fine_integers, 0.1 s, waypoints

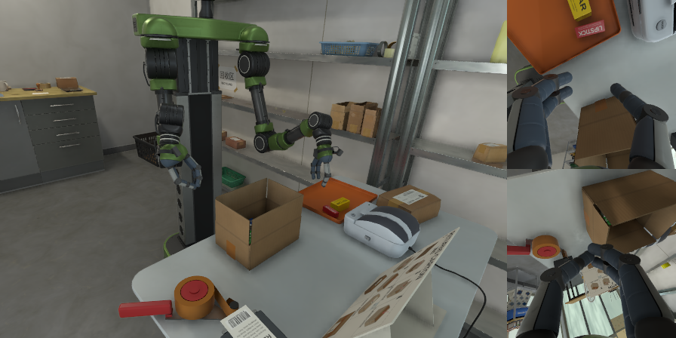R 509 -273 257, 45 38 -81, -20 92 33, 0, tips 0 -4 144, 12 3 146, -12 6 146. L 569 248 184, -1 0 -100, 93 -35 0, 55, tips 0 37 145, 12 -36 146, -12 -36 146. Base. Camera 1298 -577 666, -76 52 -39, 55 84 4
50875,-27275,25749,-1543,25835,5086,0,0,-450,14438,1152,343,14640,-1152,591,14591,56875,24820,18418,25855,17843,-119,5546,0,3691,14501,1151,-3566,14638,-1152,-3565,14648,0,0,0

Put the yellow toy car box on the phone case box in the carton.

50895,-27358,25714,-1542,25841,5075,0,0,-333,14411,1151,126,14561,-1151,581,14592,57143,29672,16162,24599,19549,-19,5533,0,3718,14504,1152,-3489,14634,-1152,-3488,14645,25,-66,-2
